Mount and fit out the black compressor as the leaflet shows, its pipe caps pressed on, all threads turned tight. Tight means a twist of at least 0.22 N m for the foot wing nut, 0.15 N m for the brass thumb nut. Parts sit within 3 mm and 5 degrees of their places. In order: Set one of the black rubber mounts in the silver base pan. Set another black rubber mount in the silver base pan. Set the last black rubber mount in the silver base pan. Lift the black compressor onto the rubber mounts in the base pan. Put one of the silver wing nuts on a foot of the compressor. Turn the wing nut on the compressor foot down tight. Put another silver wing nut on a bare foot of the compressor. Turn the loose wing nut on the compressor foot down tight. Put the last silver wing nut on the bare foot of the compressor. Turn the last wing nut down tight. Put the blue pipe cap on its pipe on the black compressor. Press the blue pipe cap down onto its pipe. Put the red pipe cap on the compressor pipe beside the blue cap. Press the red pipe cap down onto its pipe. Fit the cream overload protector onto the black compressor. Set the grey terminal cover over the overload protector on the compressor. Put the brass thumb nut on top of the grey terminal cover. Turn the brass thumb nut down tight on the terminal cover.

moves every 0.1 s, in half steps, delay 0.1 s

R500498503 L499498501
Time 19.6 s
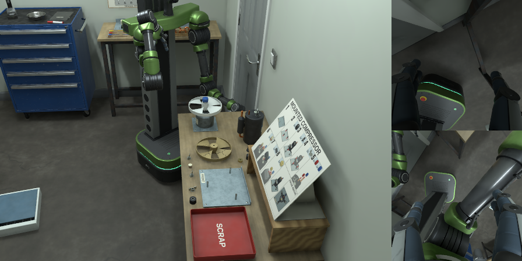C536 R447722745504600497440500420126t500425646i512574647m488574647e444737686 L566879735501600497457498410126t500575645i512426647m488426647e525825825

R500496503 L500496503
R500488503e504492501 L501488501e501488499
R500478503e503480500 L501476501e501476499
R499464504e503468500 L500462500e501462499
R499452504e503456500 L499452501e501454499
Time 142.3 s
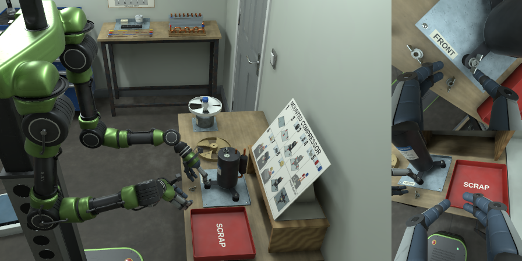C536 R493761491566571524534500406022t500480645i512519647m488519647e377734453 L505790552531595495569473433054t500539646i512467647m488467647e389737566

L504500534t500494499
L515500531t500494499
L524498525t500494500
L532498516t500496500
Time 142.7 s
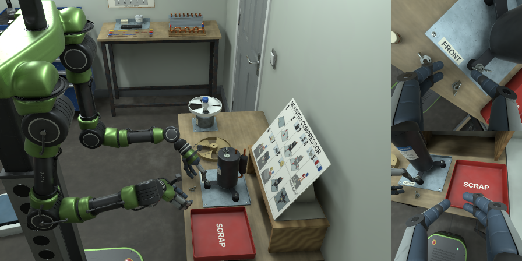C536 R493761491566571524534500406022t500480645i512519647m488519647e377734453 L506790557531595495569474433049t500533645i512467647m488467647e391737566

L536498506
L534498493t500501500
L528498482t500502500
L520498472t500504501
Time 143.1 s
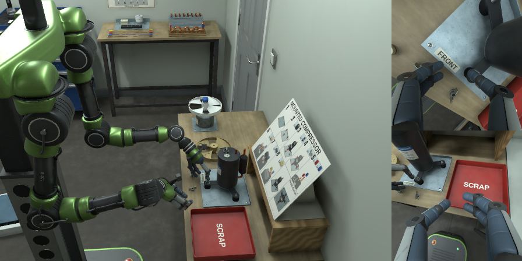C536 R493761492566571524534500406022t500480645i512519647m488519647e377734453 L512790557531595495569474433044t500529645i512467647m488467647e397737566

L511498467t500506501
L502498466t500507501
L489500465t500508501
L478500468t500507501
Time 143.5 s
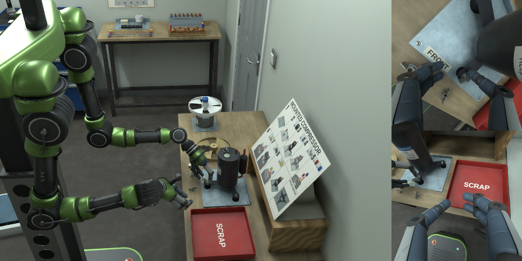C536 R493761492566571524534500406022t500480645i512519647m488519647e377734453 L514790553531595495570473433047t500531645i512467647m488467647e397737566

L469500474t500505501
L466498487t500503500
L463500499
L466500510t500498499
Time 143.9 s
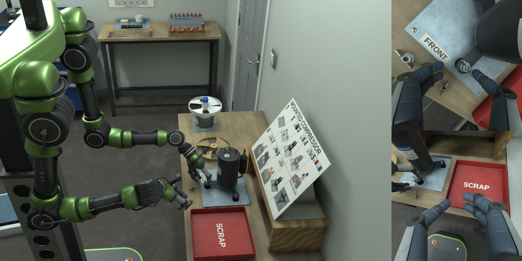C536 R493761491566571524534500406022t500480645i512519647m488519647e377734453 L509790549531595495570474433055t500539646i512467647m488467647e393737566

L472500515t500496499
L480498519t500495499
L487498523t500493500
L491498524t500492500
